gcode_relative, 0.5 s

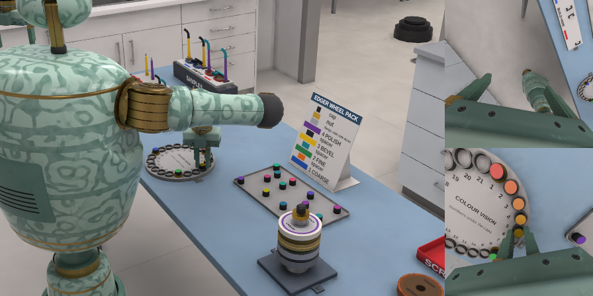R 416 -183 35, 0 0 -100, 30 -95 0, 21. L 394 483 336, 0 0 -100, 23 -97 0, 110. Base. Camera -941 -879 911, 80 37 -47, 42 -91 0

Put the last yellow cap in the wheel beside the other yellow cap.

T1 G91 G1 X0.3 Y-1.0 Z14.9 A0.0 B0.0 C0.0 S32.3
